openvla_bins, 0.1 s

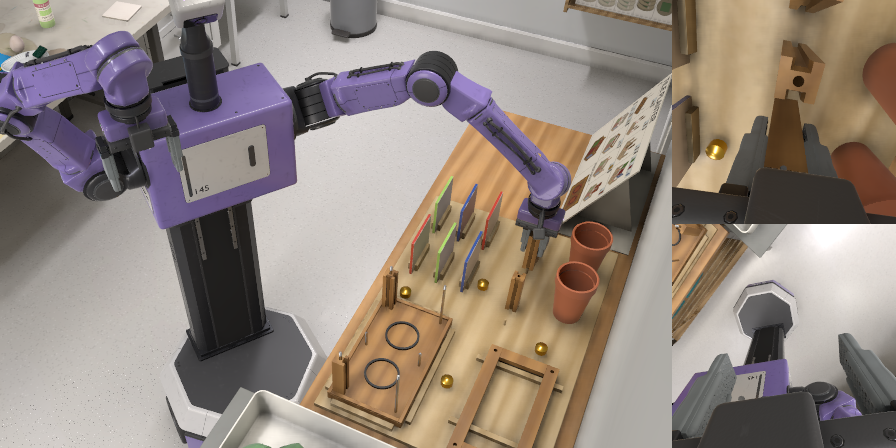R -310 -87 1282, 1 70 72, -89 33 -30, 94. L 458 53 1822, 1 70 72, 89 31 -32, 30. Base. Camera 1454, -1 -70 -72

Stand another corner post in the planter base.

128 128 128 128 128 128 255 121 122 111 128 139 139 53 128 128 128
